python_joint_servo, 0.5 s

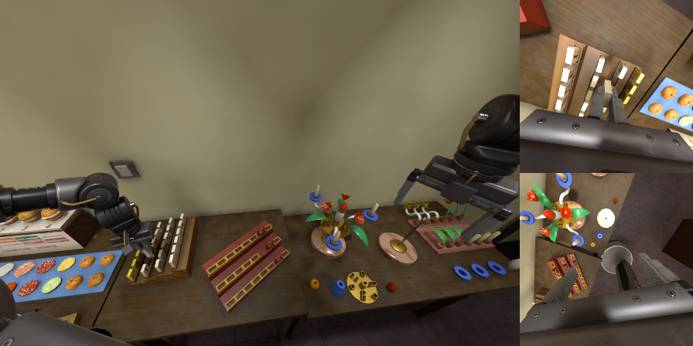R joints 143 37 -128 118 -68 34 -159, 449 -290 467, 0 0 -100, -59 -80 0, 110. L joints 92 77 -115 117 -69 -10 -22, 353 493 169, 0 0 -100, -51 86 0, 10. Torso joints 916. Camera 133 20 774, 76 17 -62, 22 -97 0
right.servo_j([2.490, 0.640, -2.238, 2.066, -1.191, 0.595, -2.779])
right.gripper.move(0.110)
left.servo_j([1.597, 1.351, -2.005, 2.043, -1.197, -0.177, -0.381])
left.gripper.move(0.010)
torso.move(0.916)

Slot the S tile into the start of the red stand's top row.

right.servo_j([2.492, 0.640, -2.238, 2.064, -1.192, 0.598, -2.781])
left.servo_j([1.609, 1.076, -2.009, 2.260, -1.242, -0.237, 1.089])
left.gripper.move(0.000)
torso.move(0.915)
